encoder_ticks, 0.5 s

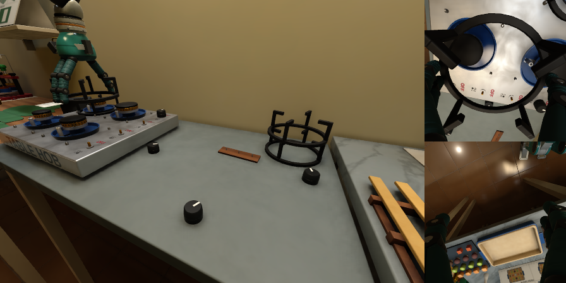R joints -15 89 56 125 -70 115 125, 238 -435 274, 0 0 -100, 0 100 0, 126, tips 0 -75 146, 12 74 147, -12 74 147. L joints 75 119 -90 87 -66 73 11, 272 661 153, -3 0 -100, 86 51 -3, 126, tips 0 79 143, 12 -80 143, -12 -80 143. Torso joints 476. Base. Head 45 26. Camera 173 65 241, 63 64 -44, 71 -71 0
1875,3060,2688,3475,1254,3356,3474,126,0,-75,146,12,74,147,-12,74,147,2899,3399,1028,3040,1293,2877,2177,126,0,79,143,12,-80,143,-12,-80,143,476,0,0,2048,2561,2344

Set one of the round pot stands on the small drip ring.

1875,3060,2690,3475,1254,3358,3474,126,0,-75,146,12,74,147,-12,74,147,2872,3399,899,2819,1423,2852,1849,126,0,60,149,12,-66,148,-12,-66,148,476,0,0,2048,2559,2343
